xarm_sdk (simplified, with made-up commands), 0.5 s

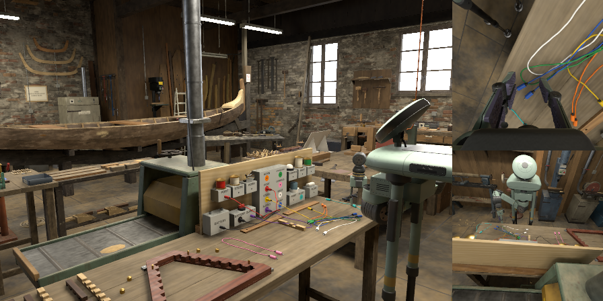R 427 -225 100, -1 2 -100, 87 48 1, 45. Base. Camera -392 1554 698, 71 -68 -16, -70 -72 -2
arm.set_servo_cartesian([427.2, -224.8, 100.1, 179.7, -1.2, 119.0])
arm.set_gripper_position(318)
base.move(0.0, 0.0, 0.0)

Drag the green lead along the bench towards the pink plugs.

arm.set_servo_cartesian([405.7, -253.2, 58.2, 179.8, 0.1, 130.4])
base.move(0.1, 0.0, 0.0)
